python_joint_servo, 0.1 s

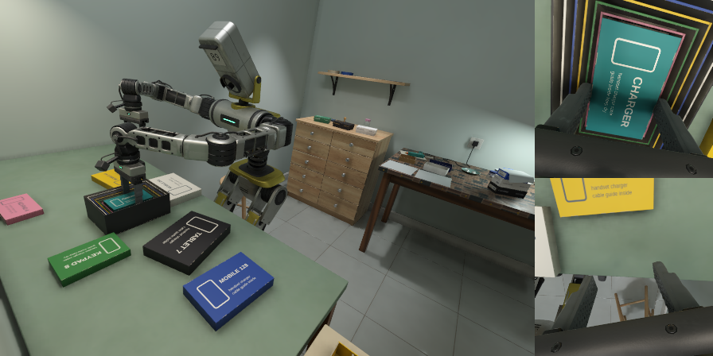R joints 110 70 -95 117 102 -99 27, 369 -299 163, 0 0 -100, 34 -94 0, 66. L joints 87 8 -86 65 86 -92 61, 522 13 73, 0 0 -100, 8 -100 0, 73. Torso joints 333. Base. Camera 801 812 526, -70 -58 -41, -67 73 11
right.servo_j([1.911, 1.225, -1.664, 2.042, 1.781, -1.721, 0.478])
right.gripper.move(0.066)
left.servo_j([1.523, 0.137, -1.505, 1.131, 1.502, -1.604, 1.068])
left.gripper.move(0.073)
torso.move(0.333)
base.move(0.000, 0.000, 0.000)

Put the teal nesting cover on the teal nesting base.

left.servo_j([1.524, 0.136, -1.504, 1.128, 1.503, -1.607, 1.066])
left.gripper.move(0.088)
